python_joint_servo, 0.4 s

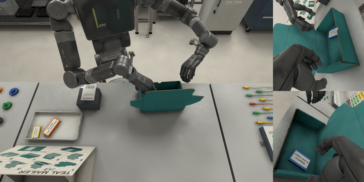R joints 42 8 -51 105 38 -85 7, 406 79 986, 0 0 -100, 54 84 0, 59, tips 15 10 124, 24 84 125, 6 84 126, -10 41 66, -22 39 59. L joints 0 58 4 108 96 -65 -84, 414 336 988, 48 -7 -87, -8 99 -12, 30, tips 15 -24 124, 21 -69 125, 4 -69 126, -12 -69 122, -28 -71 109. Torso joints 387. Base. Camera 825 -99 1740, -49 15 -86, 33 95 -2
right.servo_j([0.739, 0.147, -0.886, 1.840, 0.670, -1.480, 0.126])
right.gripper.move(0.059)
right.move_thumb(0.015, 0.010, 0.124)
right.move_index(0.024, 0.084, 0.125)
right.move_middle(0.006, 0.084, 0.126)
right.move_ring(-0.010, 0.041, 0.066)
right.move_little(-0.022, 0.039, 0.059)
left.servo_j([0.008, 1.013, 0.069, 1.878, 1.675, -1.143, -1.469])
left.gripper.move(0.030)
left.move_thumb(0.015, -0.024, 0.124)
left.move_index(0.021, -0.069, 0.125)
left.move_middle(0.004, -0.069, 0.126)
left.move_ring(-0.012, -0.069, 0.122)
left.move_little(-0.028, -0.071, 0.109)
torso.move(0.387)
base.move(0.000, 0.000, 0.000)

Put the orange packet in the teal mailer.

right.servo_j([0.635, 0.481, -0.721, 2.063, 0.951, -1.466, -0.074])
right.move_middle(0.006, 0.085, 0.126)
right.move_ring(-0.010, 0.041, 0.065)
right.move_little(-0.021, 0.039, 0.059)
left.servo_j([0.008, 1.013, 0.070, 1.876, 1.676, -1.143, -1.471])
left.gripper.move(0.029)
